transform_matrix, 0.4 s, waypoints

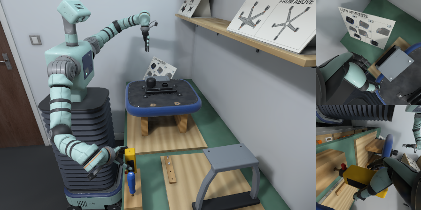R 375 -548 173, 74 8 -67, -10 99 1, 72, tips 12 -3 105, 20 82 105, 5 82 105. L 440 268 452, 6 -68 -73, 7 -73 68, 52, tips 12 -7 104, 18 -72 105, 3 -71 105. Base. Camera 472 -1149 767, 3 88 -48, 100 -3 0
right matrix: -0.665 -0.103 0.740 0.375 -0.064 0.995 0.081 -0.548 -0.744 0.006 -0.668 0.173; gripper: 0.072; thumb: 0.012 -0.003 0.105; index: 0.020 0.082 0.105; middle: 0.005 0.082 0.105
left matrix: 0.996 0.065 0.061 0.440 0.089 -0.732 -0.675 0.268 0.000 0.678 -0.735 0.452; gripper: 0.052; thumb: 0.012 -0.007 0.104; index: 0.018 -0.072 0.105; middle: 0.003 -0.071 0.105
base: 0.000 0.000 0.000

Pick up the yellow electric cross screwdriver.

right matrix: -0.666 -0.101 0.739 0.376 -0.065 0.995 0.078 -0.548 -0.744 0.004 -0.669 0.172; gripper: 0.040; thumb: 0.012 0.019 0.105; index: 0.018 0.066 0.106; middle: 0.003 0.068 0.106
left matrix: 0.996 0.065 0.061 0.440 0.089 -0.732 -0.676 0.268 0.001 0.679 -0.735 0.452
